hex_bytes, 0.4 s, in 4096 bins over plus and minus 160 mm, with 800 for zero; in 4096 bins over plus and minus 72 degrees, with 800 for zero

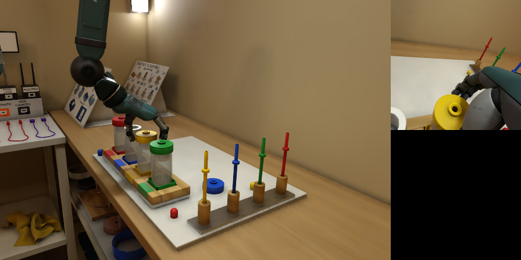R -128 269 798, 4 93 37, 99 0 -10, 64, tips 6 8 123, 22 86 126, 4 88 125. Base. Camera 418, 1 30 96, 100 -2 0

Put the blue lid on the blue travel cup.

82F8007988008008003BB83783B8128017BA8047FF7AD803800800800
